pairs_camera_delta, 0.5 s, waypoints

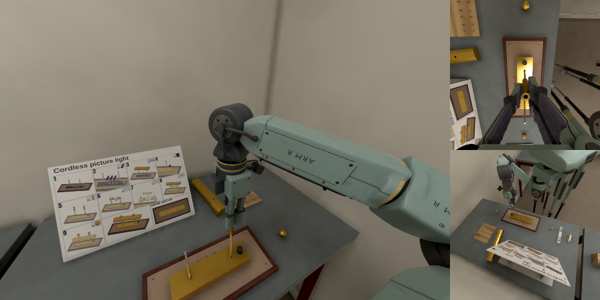R 17 172 387, 1 91 41, 45 36 -82, 11. Base. Camera 517, 0 -91 -41

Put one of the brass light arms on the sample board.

position x=+0 y=+57 z=+26 grip=-5 | base forward=+0 left=+0 turn_left=+0.0
